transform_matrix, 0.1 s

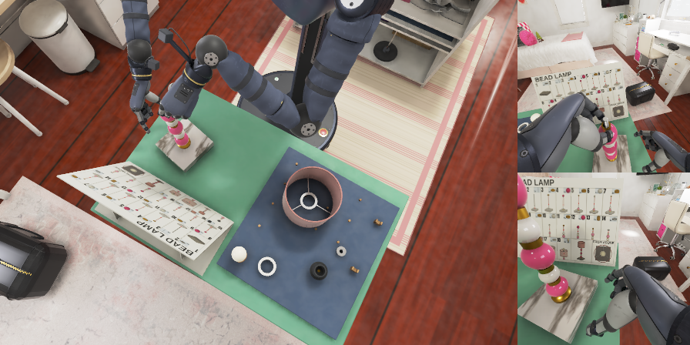R 571 -48 69, -13 56 -82, 97 23 0, 59, tips 15 -4 125, 15 97 125, 6 43 75, -10 41 66, -22 39 59. L 542 59 282, 25 -43 -87, -86 -50 0, 5, tips 15 -32 124, 16 -60 125, 7 -45 63, -10 -43 56, -22 -42 51. Base. Camera 602 554 1081, -18 -24 -95, -80 60 0
right matrix: -0.191 0.973 -0.132 0.571 0.797 0.232 0.558 -0.048 0.573 0.001 -0.819 0.069; gripper: 0.059; thumb: 0.015 -0.004 0.125; index: 0.015 0.097 0.125; middle: 0.006 0.043 0.075; ring: -0.010 0.041 0.066; little: -0.022 0.039 0.059
left matrix: 0.434 -0.865 0.254 0.542 -0.749 -0.503 -0.431 0.059 0.501 -0.003 -0.866 0.282; gripper: 0.005; thumb: 0.015 -0.032 0.124; index: 0.016 -0.060 0.125; middle: 0.007 -0.045 0.063; ring: -0.010 -0.043 0.056; little: -0.022 -0.042 0.051
base: 0.000 0.000 0.000

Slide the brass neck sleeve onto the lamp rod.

right matrix: -0.191 0.973 -0.132 0.571 0.797 0.232 0.558 -0.049 0.573 0.001 -0.819 0.069; little: -0.021 0.039 0.059
left matrix: 0.434 -0.865 0.254 0.543 -0.749 -0.502 -0.431 0.059 0.500 -0.003 -0.866 0.282; gripper: 0.007; thumb: 0.015 -0.031 0.124; index: 0.015 -0.062 0.125; ring: -0.010 -0.043 0.055
